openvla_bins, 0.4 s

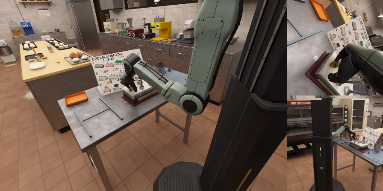R -79 -49 898, 33 63 70, -70 -34 63, 32, tips 19 21 149, 19 91 150, 8 52 89, -13 49 80. Base. Camera 535, -6 -85 -53

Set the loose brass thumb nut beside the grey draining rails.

125 127 132 128 128 129 46 128 131 128 128 124 128 128 128 128 128 128 128 128 128 128
